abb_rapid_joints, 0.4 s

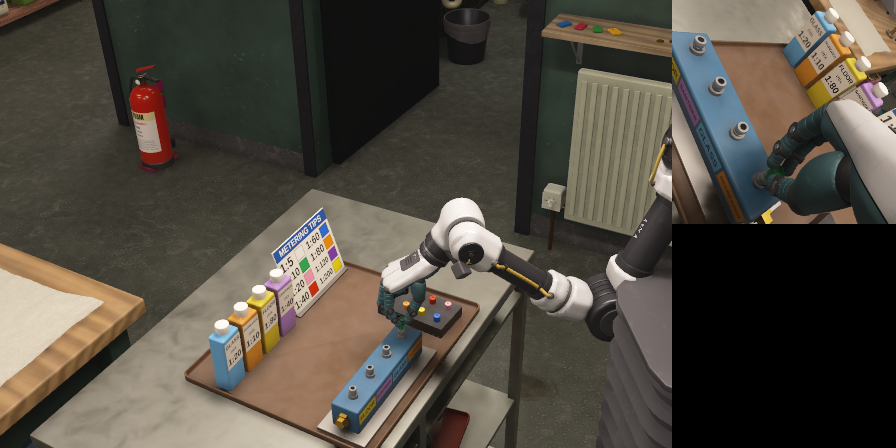R joints 17 -2 112 -2 -89 -2, 501 -217 112, 4 0 -100, 100 3 4, 3, tips 16 38 124, 24 56 125, 6 57 125, -10 43 56, -22 42 51. Torso joints 419. Base. Camera 614 1069 1198, 0 -83 -56, -100 4 -6
MoveAbsJ [16.6,-2.5,111.9,-1.5,-89.0,-2.5], vmax, fine, tool0;
g_MoveTo 3.4;
Set_thumb [15.6,37.9,124.4];
Set_index [23.7,55.6,124.9];
Set_middle [6.4,57.0,125.3];
Set_ring [-10.3,43.0,55.7];
Set_little [-22.2,42.0,50.6];
Set_torso [418.5];
Set_base [0.0,0.0,0.0];

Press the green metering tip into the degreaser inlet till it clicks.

MoveAbsJ [14.3,-2.2,109.3,-1.2,-84.2,-2.3], vmax, fine, tool0;
g_MoveTo 0.0;
Set_thumb [16.7,59.5,115.9];
Set_index [21.6,46.8,121.5];
Set_middle [5.5,44.3,118.7];
Set_ring [-10.6,42.5,55.6];
Set_little [-21.8,42.0,50.5];
Set_base [0.1,-0.1,0.0];
